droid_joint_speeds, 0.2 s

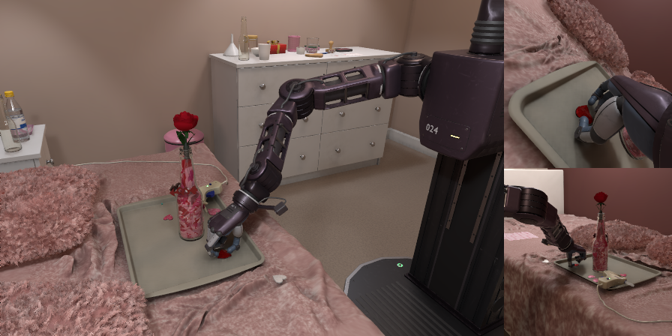R joints 80 27 -113 74 32 -32 77, 644 -87 2, 19 4 -98, 96 22 19, 13, tips 14 22 91, 14 58 92, 5 36 62, -8 34 56, -18 33 50. Torso joints 437. Camera 861 524 514, -39 -82 -42, -91 42 1

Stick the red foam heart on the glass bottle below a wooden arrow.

[0.00, 0.01, 0.00, 0.01, 0.00, -0.01, 0.00, 0.68, -0.005, -0.016, -0.003, 0.000, 0.000, 0.000, 0.000, 0.000, 0.000, 0.000, 0.000, 0.000, 0.000, 0.000, 0.000, 0.000]
